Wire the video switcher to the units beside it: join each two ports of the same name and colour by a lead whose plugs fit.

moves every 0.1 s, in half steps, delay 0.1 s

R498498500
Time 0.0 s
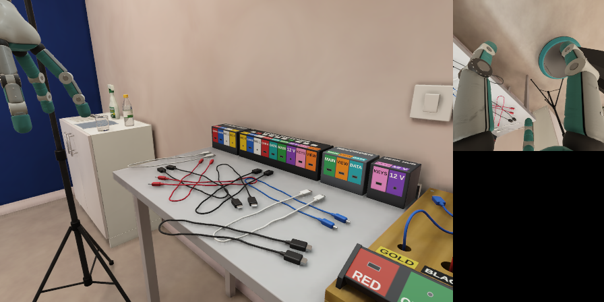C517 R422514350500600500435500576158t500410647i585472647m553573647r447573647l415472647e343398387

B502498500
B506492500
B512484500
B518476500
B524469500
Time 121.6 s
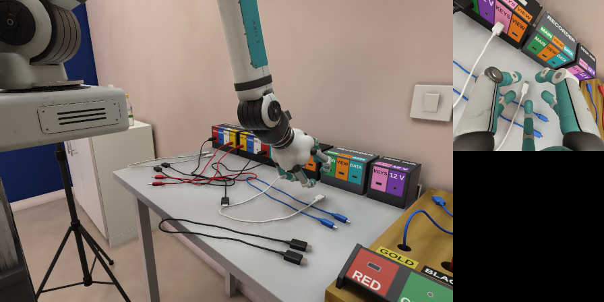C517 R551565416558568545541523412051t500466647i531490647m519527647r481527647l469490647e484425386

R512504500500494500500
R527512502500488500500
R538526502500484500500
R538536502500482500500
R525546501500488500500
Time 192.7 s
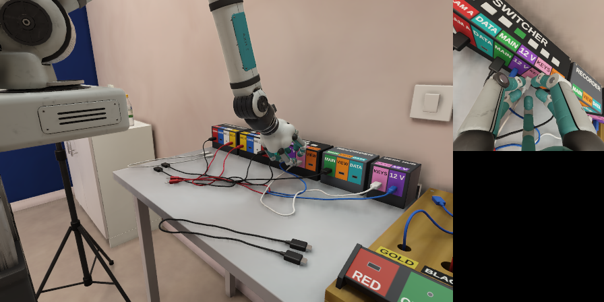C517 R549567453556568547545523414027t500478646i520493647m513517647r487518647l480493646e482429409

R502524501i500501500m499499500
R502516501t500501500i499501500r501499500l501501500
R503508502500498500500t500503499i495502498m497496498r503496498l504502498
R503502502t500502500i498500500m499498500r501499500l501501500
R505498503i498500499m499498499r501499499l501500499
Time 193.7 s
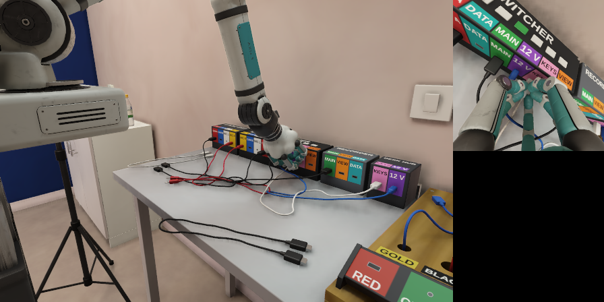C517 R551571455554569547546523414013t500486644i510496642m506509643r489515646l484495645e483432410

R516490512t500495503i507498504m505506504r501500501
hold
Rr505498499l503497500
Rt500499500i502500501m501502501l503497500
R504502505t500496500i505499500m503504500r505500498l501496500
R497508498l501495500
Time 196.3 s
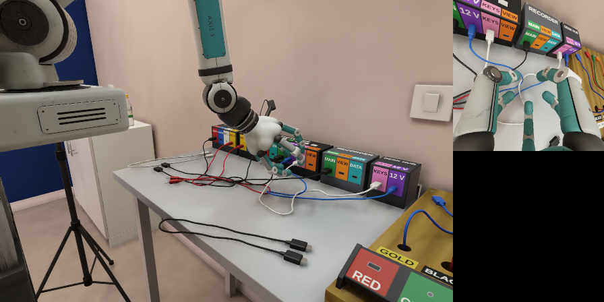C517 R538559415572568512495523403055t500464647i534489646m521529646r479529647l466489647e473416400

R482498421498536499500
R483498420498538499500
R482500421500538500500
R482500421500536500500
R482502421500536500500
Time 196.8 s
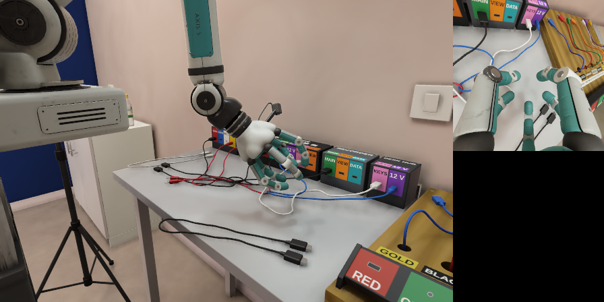C517 R534559394572568488463523410055t500464647i534489646m521529646r479529647l466489647e473416396

R483510427498536499500
R485518432497534501500
R489524449499526502500
R493522465500518500500
R494512482500510500500
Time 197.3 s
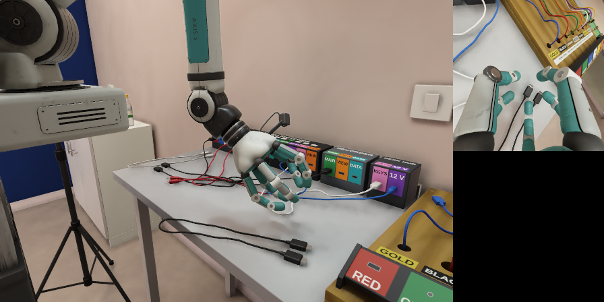C517 R530563377565569468439523424055t500464647i534489646m521529646r479529647l466489647e478420394

hold
R498498499
hold
R499500497
R504504486500502500500
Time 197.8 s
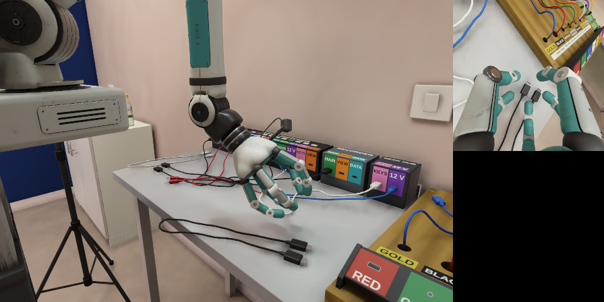C517 R530565375564569466437523425055t500464647i534489646m521529646r479529647l466489647e479420394

R509510473
R513526463499502497500
R514538462499502497500
R509548473
R503548488
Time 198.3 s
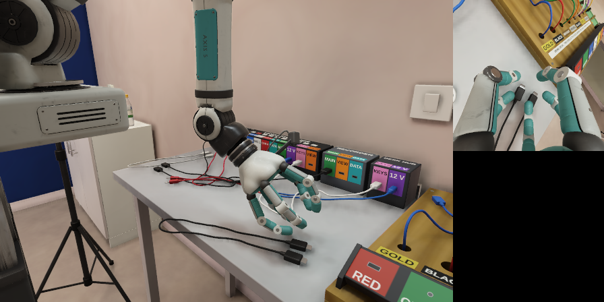C517 R533572367565568465436523427055t500464647i534489646m521529646r479529647l466489647e487428389

R498540499
R499526502
R497514501
R497506498t500502500i499500500m500499500r501498500l501500500
R497502498t500506500i495501500m497496500r503496500l504502500
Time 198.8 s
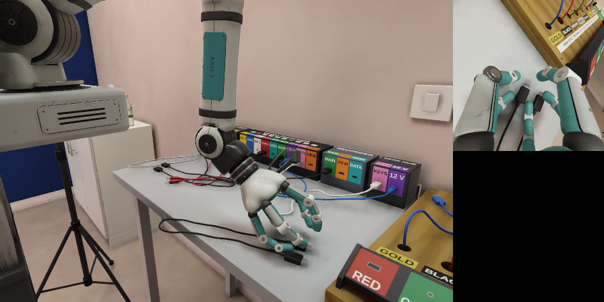C517 R533579367565568465436523427054t500465647i534489646m521529646r480528646l467489646e491435389

R496504500t500509500i492502500m495494500r504493500l507503500
R495506501t500511499i490503500m494492500r506492500l509504500
R493504503t500511499i489504500m493491500r506491500l510504500
R495504501t500511500i489504500m493490500r499500500l498500500
Rt500504500i495502500m496494500
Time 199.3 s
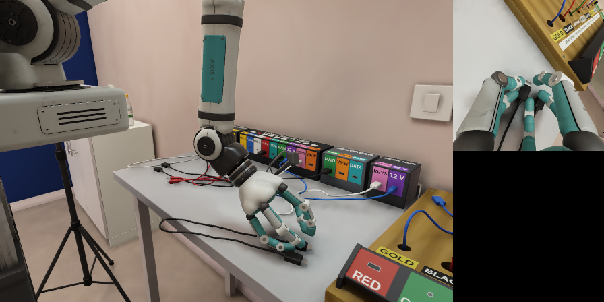C517 R532581368565568465436523427029t500480646i521493647m513518647r487522647l476490647e492436390

R497502501t500504500i495502500m497496500
Rt500501499i497501499m499498499r500496499l501503500
Rt500504498i493502496m497495496r503491497l506505498
Rt500506496i490503494m495492494r506488495l510506496
Rt500505497i492502495l509506496
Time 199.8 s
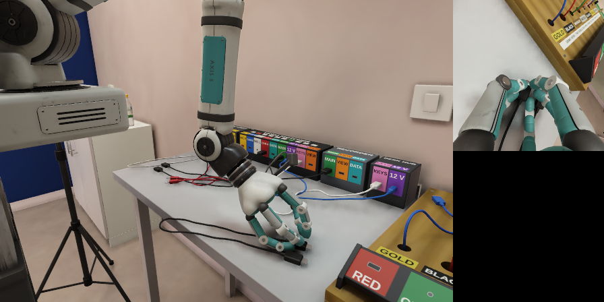C517 R532581368564568465436523427018t500486644i513496644m508511643r489520645l478489645e492437390

Rm497496498
Ri498501499r500492497
Rt500497502i504499502m503503502r496497500l499505500
R498494499m503503502
R498480499
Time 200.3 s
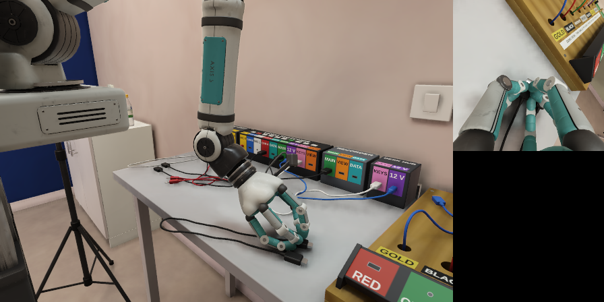C517 R532581368565568465436523427017t500486645i513496644m508511643r491520645l479489645e492437390

R498460499500498500500t500502499i497501499m499498499r500492498l505506498
R496438502500490500500t500504498i495502497m497496497r502491496l507506496
R497422510500482500500
R497414524500474500500r501491497
R499414537500466500500i498501499m499498499
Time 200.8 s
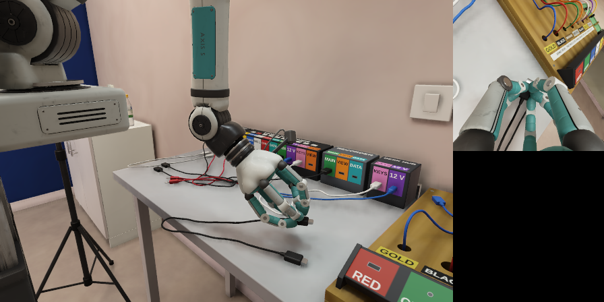C517 R532565371568568473445523419013t500488643i510497642m506510642r493519644l481489644e480421387

R501422552500462500500t500497502i504499503m503503503r495497501l499505501
R505436566500462500500
R510458581500462500500i503499502m503502502l499505500
R513480587500464500500t500502499i497501498m499497498r500492497l505506497
R518498590500464500500t500504498i494502497m497495497r502490496l508506496
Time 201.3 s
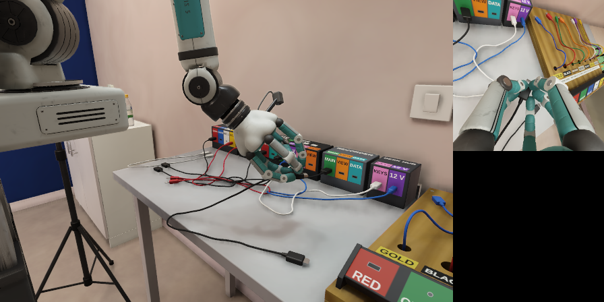C517 R534551390573568497475522406018t500486645i513496644m508511644r490520646l478489646e466409388

R521510590500462500500l508506496
R521516590502462501500i497501498
R521518590503462499500t500498501i502499501m502502501r497496499l501505499
R522518591503462499500t500496502i504499502m503503502r496498500l499505500
R523520589502462501500t500497501
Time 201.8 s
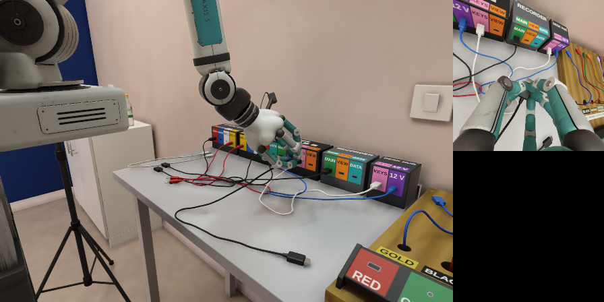C517 R540555415570568522509522403016t500486645i512496644m507511643r491520645l479489645e471413395

R524522587500462500500t500501499i498501498m499498499r500493497l504506497
R528524585500462500500t500504498i495502497m497496497r502491496l507506496
R534532579502462501500l507506496
R540540569502466501500
R545548557503476499500t500501499
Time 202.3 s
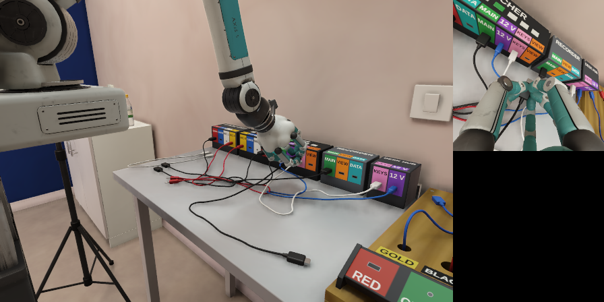C517 R548563438559568543540522411013t500488644i510497642m506510642r493519644l481489645e480423401

R545548546501486498500t500496501i504498502m503503502r496497500l499505500
R535538531
R524524519m503502502
R511510509t500503499i497501499m499497499r500492498l505506497
R502502501t500505498i495502497m497495497r502491496l507506496
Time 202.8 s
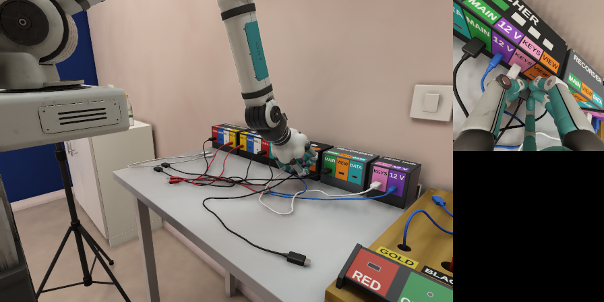C517 R556572446556568547545522414018t500485644i513495644m508512644r491520645l478489646e487434405

hold
Rt500502499
Rt500498501i502499501m502502501r497496500l501505499
Rt500496502i504499502m503503502r495497501l499505500
hold
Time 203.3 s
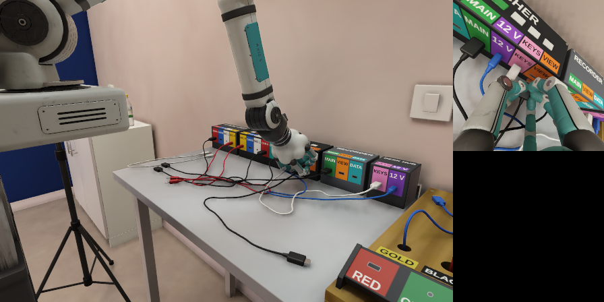C517 R556572446556568547545522414016t500486644i512496643m507511643r492519645l479489645e487434405

Rt500501500i499501499m500499500r499493498l504506498
R502498501504504505500t500504498i494502497m497495498r502490496l508506496
R507496504507512511500
R509496505509514512500
R508496507r500492497l506507497
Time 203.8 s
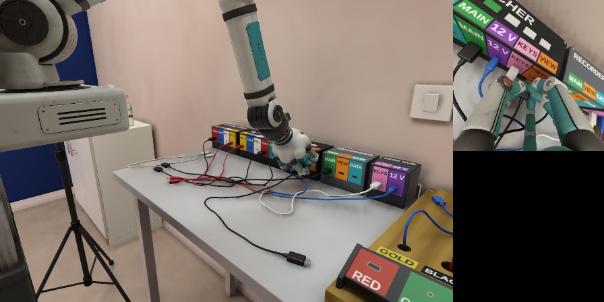C517 R557572447555569546539527412012t500488644i510497642m506509643r493518644l480488645e487434405

R506498506t500502499r500492497
R504498505
R505498503
R507498504500500500500
R507500504
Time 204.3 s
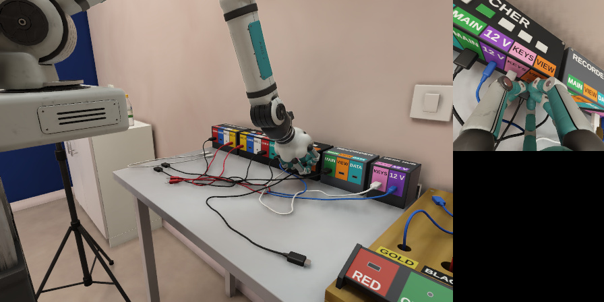C517 R559572448555570546537529412012t500488643i510497642m505509643r493518644l481488645e487434405

hold
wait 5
Rt500503499i495502498m498495497r501490496l508508496
R506496501t500509495i488504492m493489492r506483491l516511491
Rt500512493i484505489m491486489r508480488l520512488
R506498501t500510494i486504490r507481489l518512489
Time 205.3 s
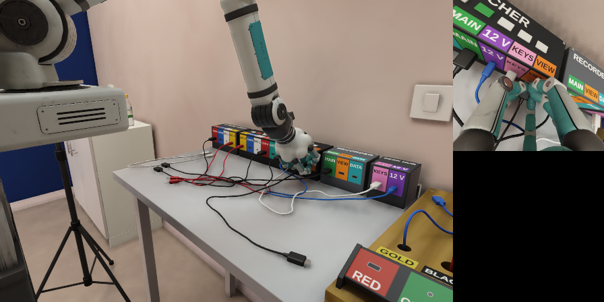C517 R559572448554570546537529412009t500491643i509498642m505509643r494517644l481488644e487434405

R509498505t500508495i487503491m492487490r506483490
R513500510t500507496i488503492m493488491r505484491l516512490
R516500512t500506496i489503493m493489492l515512491
R518500516m494489492r504485492
R520500517t500505497i489502494
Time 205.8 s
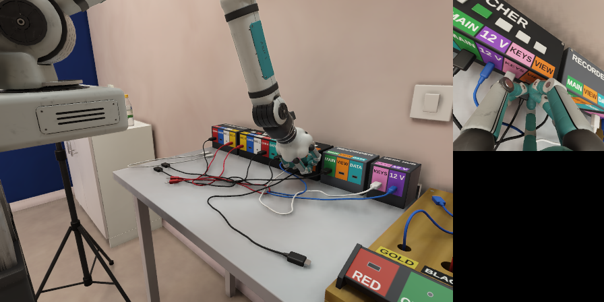C517 R560572448554570546537529412008t500492642i508499641m504509642r495517643l482488644e487435406

R522500518l515511492
R518500513
Rm495489493
R518500513l514511492
Ri491501494
Rr504486493
R520500517m495490494
R522500518t500504498i492501495m496490494r505487493l514509493
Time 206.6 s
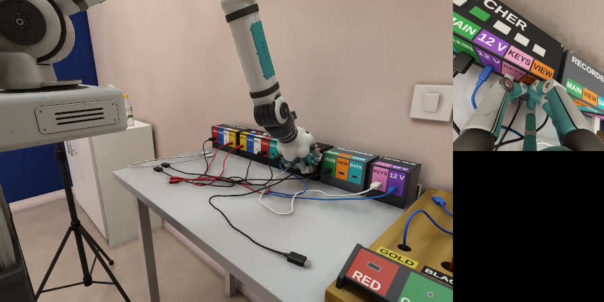C517 R560572449554570546537529412008t500492642i507499641m504510642r494517644l482488644e487435406

R516500512t500496501i500498499m501497498r501493497l507506496
R509498508t500485503i516493503m511510502r492505501l494501500
R503496502t500474504i527490505m517520504r486513503l484498502
R501492498i528489506m517519504r485515503l482498503
R498482496t500484501i535487508r485513502l482498503
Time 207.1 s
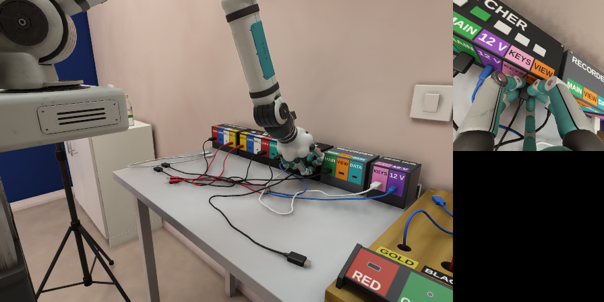C517 R560572448555570546537529412045t500470646i512497639m518525646r483527646l473488645e487435406

R498470499t500497501i530489509m501501501r497499501l491502503
R498454496t500499500i533488507m500500501r500497500l493502501
R496446488i530488506m499500500r501497500
R485446463500504500500t500499500i528489505m501501500l501500500
R468460434499510502500i502499501l504499499
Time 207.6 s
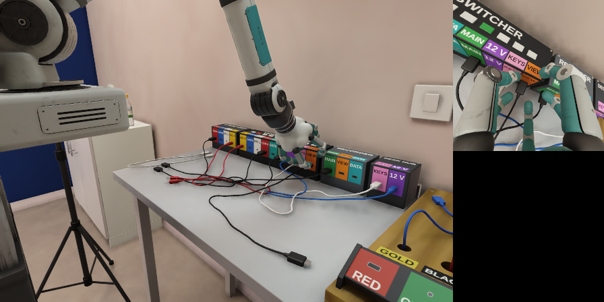C517 R558561444556569546536529411054t500465646i549483648m520528647r479528647l462490647e481425402

R461476418497522501500i488505499
R463490419498532499500i484506499
R464498420498536499500i489504499l501500500
R464500420496538500500
R464500420496538500500
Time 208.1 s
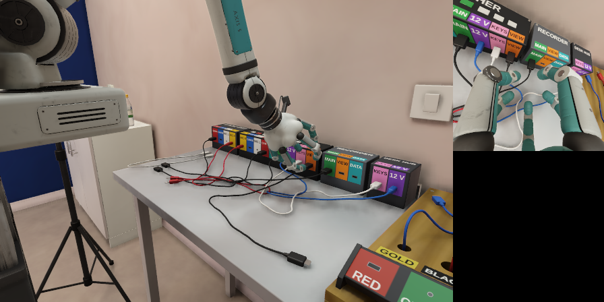C517 R548558423566570528511527405055t500465646i535488647m521528647r479529647l466489646e476418397

R464498420497540498500
R466498421497540498500
R466500421497538501500
R466500421497538501500
R467498419497540498500
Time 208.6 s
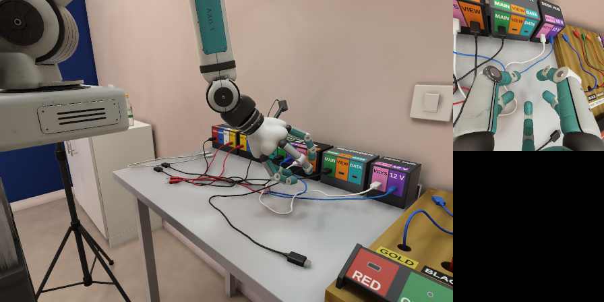C517 R539558401571570502478525406055t500465646i535488647m521529647r479529647l466489646e473415394

R464498420497540498500
R464500420496538500500
R466500421496538500500
R466502421498538499500
R468510425498538499500
